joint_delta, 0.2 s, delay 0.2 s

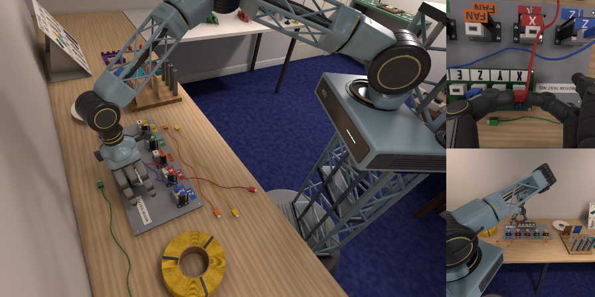R joints 22 75 49 80 -58 63 -75, 783 76 79, -17 -4 -99, -44 90 4, 13, tips 0 -21 158, 30 95 176, 0 16 160, -30 95 176. Torso joints 666. Base. Camera 601 589 762, -14 -68 -72, -99 7 12

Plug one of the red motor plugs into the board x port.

R498503497500498497501487t500516491i500503499m500476485r500503499 B500500500
